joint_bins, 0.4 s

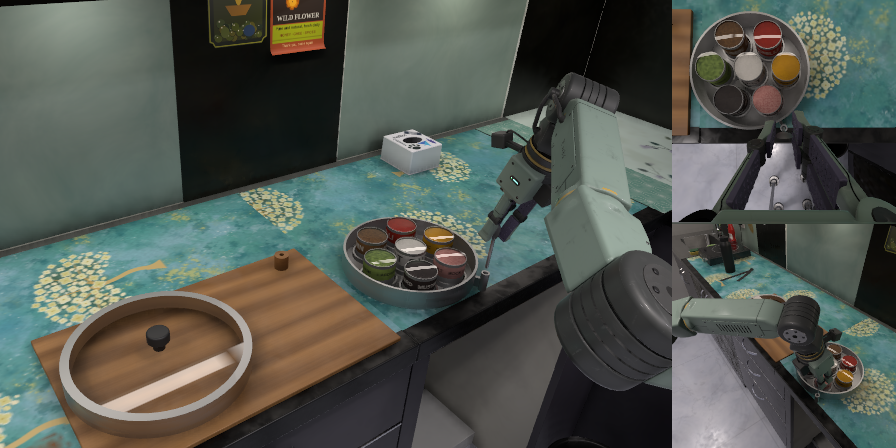R joints -64 108 69 119 79 87 -52, 690 -9 961, 34 -4 -94, -12 -99 0, 20. Torso joints 579. Camera 310 769 1440, 59 -63 -51, -70 -71 7

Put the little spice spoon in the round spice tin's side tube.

128 122 133 135 136 126 124 38 129
